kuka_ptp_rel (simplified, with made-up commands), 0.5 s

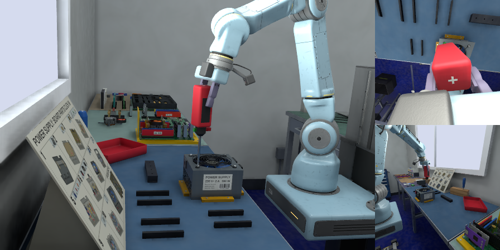R joints 31 9 58 108 -29 62 -3, 469 147 269, 24 7 -97, 31 -95 0, 41. Torso joints 458. Base. Camera 693 1067 411, -18 -96 -21, -98 17 6

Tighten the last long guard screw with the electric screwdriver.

GRIP(32.0)
